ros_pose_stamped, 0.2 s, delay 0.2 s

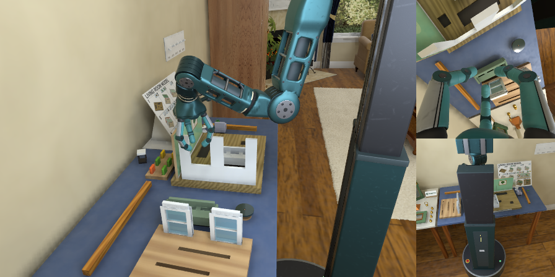R 374 101 228, -8 -2 -100, -68 73 4, 38, tips 0 -28 151, 24 14 151, -24 14 151. Base. Camera 13 805 631, 37 -82 -44, -92 -39 -5
pose: {position: {x: 0.3737, y: 0.1011, z: 0.2278}, orientation: {x: 0.365, y: -0.930, z: -0.004, w: 0.041}}
gripper: {position: 0.0384}
thumb: {thumb_x: 0.0000, thumb_y: -0.0275, thumb_z: 0.1511}
index: {index_x: 0.0240, index_y: 0.0138, index_z: 0.1508}
middle: {middle_x: -0.0237, middle_y: 0.0137, middle_z: 0.1509}
base: {forward: 0.0000, left: 0.0000, turn_left: 0.000}

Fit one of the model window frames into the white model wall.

pose: {position: {x: 0.3663, y: 0.2206, z: 0.1904}, orientation: {x: 0.487, y: -0.873, z: -0.008, w: 0.017}}
gripper: {position: 0.0468}
thumb: {thumb_x: 0.0000, thumb_y: -0.0316, thumb_z: 0.1522}
index: {index_x: 0.0276, index_y: 0.0165, index_z: 0.1521}
middle: {middle_x: -0.0272, middle_y: 0.0154, middle_z: 0.1522}
base: {forward: -0.0001, left: 0.0000, turn_left: -0.001}
